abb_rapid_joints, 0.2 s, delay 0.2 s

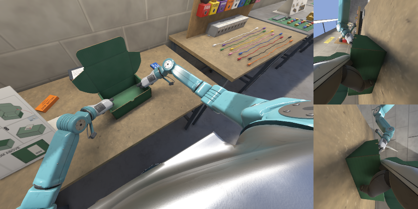R joints 47 29 -30 70 88 -62 -110, 612 -174 27, 57 24 -79, -22 97 14, 5, tips 13 36 124, 17 55 124, 3 57 125. L joints 30 19 -35 100 33 -47 -51, 565 60 28, 64 1 -76, -21 96 -17, 7, tips 19 -35 125, 20 -55 123, 4 -59 123. Torso joints 260. Base. Head -28 56. Camera 147 -34 522, 50 -26 -83, -47 -88 0
T_ROB_R: MoveAbsJ [46.6,28.6,-29.9,70.2,88.4,-62.2,-109.6], vmax, fine, tool0;
T_ROB_R: g_MoveTo 4.6;
T_ROB_R: Set_thumb [12.9,36.4,123.6];
T_ROB_R: Set_index [16.9,55.2,124.5];
T_ROB_R: Set_middle [3.5,56.9,125.3];
T_ROB_L: MoveAbsJ [30.5,18.6,-34.7,100.2,32.6,-47.0,-51.3], vmax, fine, tool0;
T_ROB_L: g_MoveTo 7.4;
T_ROB_L: Set_thumb [18.6,-34.8,124.6];
T_ROB_L: Set_index [20.3,-55.3,122.8];
T_ROB_L: Set_middle [4.3,-59.1,122.5];
Set_torso [259.6];
Set_base [0.0,0.0,0.0];
Set_head [-28.0,56.1];

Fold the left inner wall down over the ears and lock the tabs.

T_ROB_R: MoveAbsJ [46.3,31.1,-30.0,75.1,88.5,-63.2,-105.7], vmax, fine, tool0;
T_ROB_R: g_MoveTo 10.2;
T_ROB_R: Set_thumb [12.5,33.3,123.9];
T_ROB_R: Set_index [15.4,58.5,124.7];
T_ROB_R: Set_middle [3.2,59.9,125.6];
T_ROB_L: MoveAbsJ [30.1,20.6,-35.5,103.7,33.4,-46.0,-52.8], vmax, fine, tool0;
T_ROB_L: g_MoveTo 14.0;
T_ROB_L: Set_thumb [18.7,-31.3,124.1];
T_ROB_L: Set_index [21.0,-59.0,122.9];
T_ROB_L: Set_middle [4.3,-63.2,122.5];
